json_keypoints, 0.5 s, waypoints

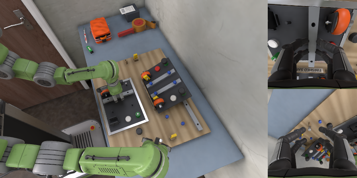R 537 -322 165, 21 23 -95, -75 66 0, 35, tips 18 -25 146, 18 26 146, -18 25 147, -18 -25 146. L 465 26 67, 0 -1 -100, 0 100 -1, 16, tips 18 16 145, 18 -16 145, -18 -16 145, -18 15 145. Base. Camera 467 -405 856, 11 48 -87, 93 -35 -8
{"right": {"points": [512.4, -349.7, 279.2, 557.9, -339.7, 165.3, 516.4, -303.5, 165.2], "thumb": [18.4, -25.4, 146.5], "index": [18.4, 25.6, 146.5], "middle": [-18.4, 25.1, 146.6], "ring": [-18.4, -25.2, 146.2]}, "left": {"points": [465.6, 26.5, 186.9, 465.4, 43.6, 66.8, 465.2, 7.8, 67.0], "thumb": [18.2, 16.1, 145.2], "index": [18.4, -15.7, 145.4], "middle": [-18.4, -16.4, 145.3], "ring": [-18.4, 15.4, 145.2]}, "base": [0.0, 0.0, 0.000]}

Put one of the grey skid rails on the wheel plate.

{"right": {"points": [512.4, -349.5, 279.4, 557.6, -339.5, 165.3, 516.5, -303.5, 165.3], "thumb": [18.4, -26.1, 146.5], "index": [18.4, 25.5, 146.2], "middle": [-18.4, 24.6, 146.5], "ring": [-18.4, -24.7, 145.9]}, "left": {"points": [465.0, 25.9, 178.3, 465.5, 36.2, 58.3, 465.4, 15.2, 58.3], "thumb": [18.2, -2.4, 136.4], "index": [18.4, 12.4, 130.8], "middle": [-18.4, 12.1, 130.6], "ring": [-18.4, -13.2, 130.4]}, "base": [-0.1, 0.0, 0.000]}
